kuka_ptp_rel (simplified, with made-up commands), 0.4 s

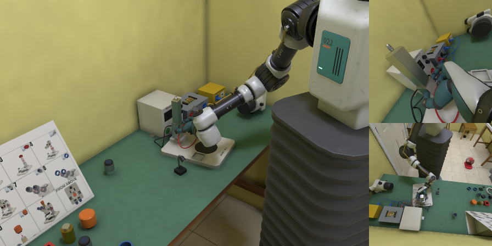R joints -20 37 90 145 84 5, 245 -591 804, 59 -70 -40, -77 -64 0, 20, tips 18 19 111, 18 64 108, 7 45 63, -10 43 56, -22 41 51. Torso joints 419. Base. Camera 705 592 1570, -33 -80 -51, -92 40 -4

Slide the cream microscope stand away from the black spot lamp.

PTP_REL {A1 -0.23, A2 0.35, A3 -0.20, A4 0.41, A5 0.34, A6 0.43}
GRIP(5.2)
